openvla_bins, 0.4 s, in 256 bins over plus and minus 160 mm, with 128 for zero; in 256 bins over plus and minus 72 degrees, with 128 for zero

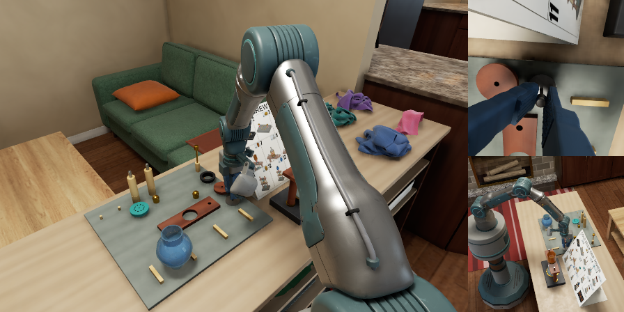R 0 125 1002, 0 83 56, 48 49 -72, 12. Base. Camera 713, 0 -83 -56

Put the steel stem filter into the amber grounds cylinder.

128 125 126 128 128 128 21 128 128 128
